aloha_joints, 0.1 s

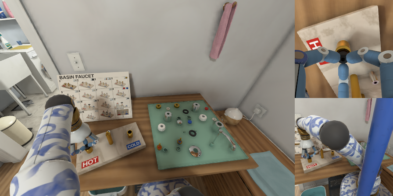R joints 74 -46 95 91 46 86 50, 326 379 76, 0 0 -100, 86 -52 0, 13, tips 0 -15 132, 12 7 133, -13 7 132. Torso joints 375. Base. Camera 25 139 571, 77 -11 -62, -14 -99 0
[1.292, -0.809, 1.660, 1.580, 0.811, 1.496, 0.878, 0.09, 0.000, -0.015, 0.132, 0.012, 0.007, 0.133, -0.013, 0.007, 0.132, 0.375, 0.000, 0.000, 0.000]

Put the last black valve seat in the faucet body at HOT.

[1.291, -0.814, 1.665, 1.590, 0.817, 1.484, 0.874, 0.00, 0.000, -0.013, 0.130, 0.009, 0.003, 0.130, -0.008, 0.003, 0.129, 0.375, 0.000, 0.000, 0.000]
